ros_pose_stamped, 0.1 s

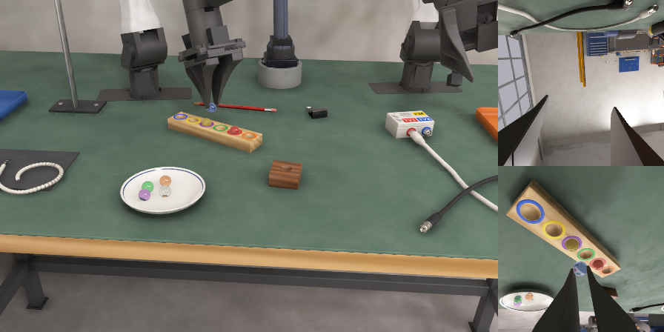R 271 -162 66, 35 17 -92, -41 91 2, 15. L 344 298 137, 98 -1 -19, 6 96 27, 75. Camera 1084 -170 395, -87 8 -49, 9 100 1
right_pose: {position: {x: 0.2714, y: -0.1620, z: 0.0659}, orientation: {x: -0.205, y: 0.959, z: 0.049, w: 0.192}}
right_gripper: {position: 0.0151}
left_pose: {position: {x: 0.3435, y: 0.2982, z: 0.1366}, orientation: {x: 0.108, y: 0.764, z: 0.085, w: 0.630}}
left_gripper: {position: 0.0750}

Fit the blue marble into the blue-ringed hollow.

right_pose: {position: {x: 0.2581, y: -0.1789, z: 0.0671}, orientation: {x: -0.148, y: 0.970, z: 0.037, w: 0.190}}
right_gripper: {position: 0.0051}
left_pose: {position: {x: 0.3435, y: 0.2983, z: 0.1366}, orientation: {x: 0.107, y: 0.764, z: 0.085, w: 0.630}}
